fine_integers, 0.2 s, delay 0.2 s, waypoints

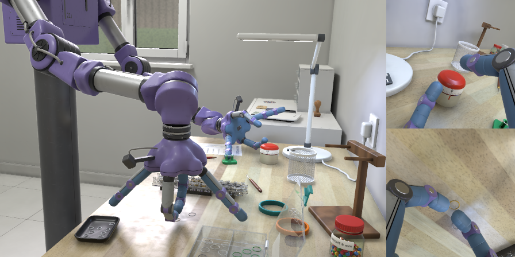R 641 -579 754, 0 1 -100, 0 100 1, 12, tips 0 -16 163, 146 0 158, 0 16 162, -146 0 157. L 796 -21 830, 75 -66 6, -35 -31 88, 45, tips 0 32 179, 146 0 158, 0 -32 179, -150 0 154. Camera 840 -1340 1130, -21 95 -22, 98 22 2
64099,-57916,75415,11,-31396,-138,1170,0,-1570,16278,14592,7,15755,-39,1560,16245,-14643,3,15722,79574,-2123,82972,15807,2896,10510,4459,0,3229,17871,14576,5,15768,-1,-3190,17871,-15008,2,15350

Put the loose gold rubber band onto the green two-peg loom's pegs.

64097,-57919,73815,-29,-31414,-110,1225,0,-1555,16258,14598,8,15749,-41,1503,16217,-14611,3,15789,79279,-1990,82394,15957,2366,10976,4476,0,3237,17870,14567,5,15776,0,-3207,17838,-15901,-865,14056
